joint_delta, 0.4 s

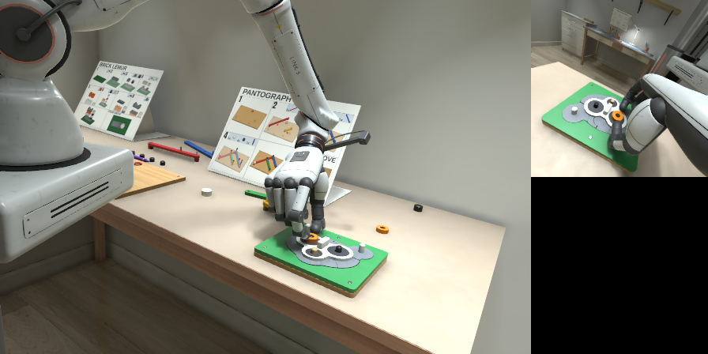R joints 45 53 91 -62 97 147, 264 -436 27, -29 -18 -94, -92 32 22, 19, tips 25 37 154, 24 93 157, 9 63 95, -14 58 86, -31 57 77. Torso joints 556. Base. Camera -452 -453 369, 94 15 -30, 19 -98 9

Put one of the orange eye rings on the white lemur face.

R500496500497507495501t499499502i500499500m500500500r500500500l500500500 B500500500
